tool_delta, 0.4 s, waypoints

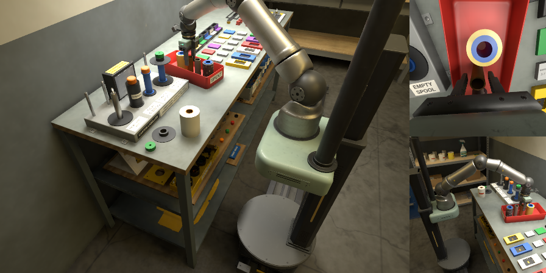R -83 602 1249, 0 100 -1, 53 0 84, 47. Base. Camera 1546, -1 67 74, 100 1 0

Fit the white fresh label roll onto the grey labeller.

R495492448500500500500 B500500500
